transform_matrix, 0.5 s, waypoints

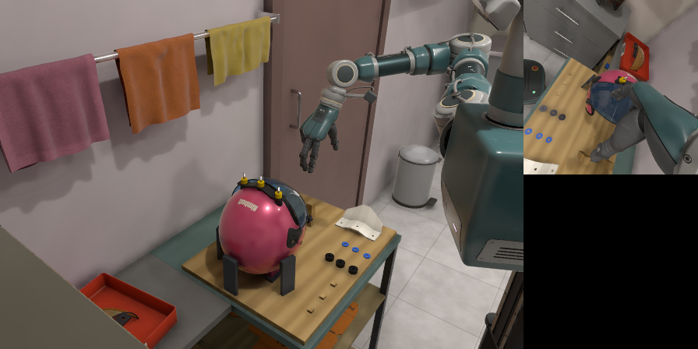R 330 -375 1116, -9 -17 -98, 59 78 -19, 96, tips 15 -12 123, 23 105 124, 6 106 125, -10 40 66, -21 39 60. Base. Camera 330 646 1639, 14 -86 -50, -99 -16 0
matrix: -0.801 0.591 -0.091 0.330 0.597 0.784 -0.169 -0.375 -0.029 -0.190 -0.981 1.116; gripper: 0.096; thumb: 0.015 -0.012 0.123; index: 0.023 0.105 0.124; middle: 0.006 0.106 0.125; ring: -0.010 0.040 0.066; little: -0.021 0.039 0.060
base: 0.000 0.000 0.000

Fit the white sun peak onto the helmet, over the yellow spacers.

matrix: -0.853 0.473 -0.222 0.231 0.522 0.761 -0.385 -0.482 -0.014 -0.445 -0.896 0.995; index: 0.023 0.106 0.125; middle: 0.007 0.107 0.125
